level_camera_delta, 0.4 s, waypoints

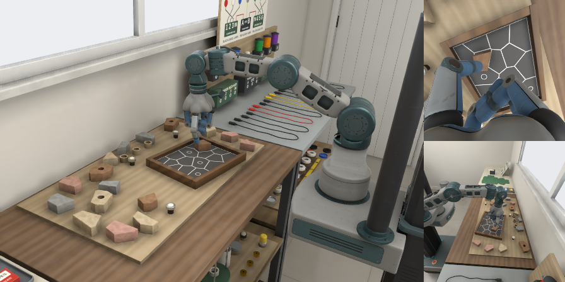R -6 617 1367, 8 100 -3, -23 -1 -97, 66, tips 0 -43 157, -23 0 97, 0 41 157, 15 0 130. Base. Camera 719, 3 42 91, 100 -6 0

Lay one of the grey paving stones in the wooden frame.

R468501480492580493501t500499500i499500502m500500500r502500497 B500500500
